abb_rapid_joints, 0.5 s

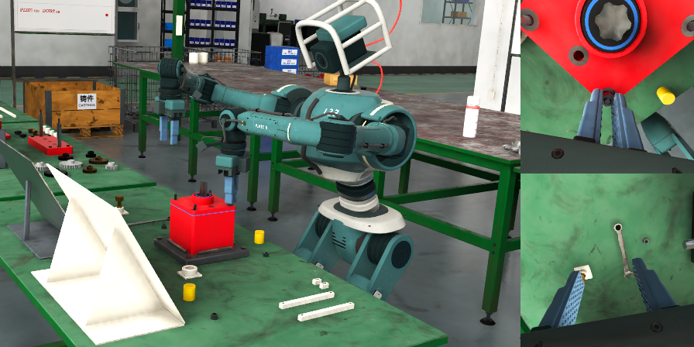R joints 104 62 -83 103 -79 106 -137, 431 -311 247, 1 0 -100, 0 100 0, 56. L joints 98 24 -93 99 98 -90 -162, 436 55 156, 0 0 -100, -84 -55 0, 12. Torso joints 348. Base. Camera 1423 1582 654, -56 -80 -23, -82 56 6
T_ROB_R: MoveAbsJ [103.7,61.9,-83.1,103.1,-79.1,106.5,-136.7], vmax, fine, tool0;
T_ROB_R: g_MoveTo 55.6;
T_ROB_L: MoveAbsJ [98.1,24.4,-92.6,99.1,97.7,-89.6,-162.2], vmax, fine, tool0;
T_ROB_L: g_MoveTo 11.9;
Set_torso [348.4];
Set_base [0.0,0.0,0.0];

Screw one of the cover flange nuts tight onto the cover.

T_ROB_L: MoveAbsJ [98.1,24.6,-92.6,99.4,97.4,-89.2,-162.1], vmax, fine, tool0;
T_ROB_L: g_MoveTo 26.9;
Set_base [0.0,-0.2,0.0];
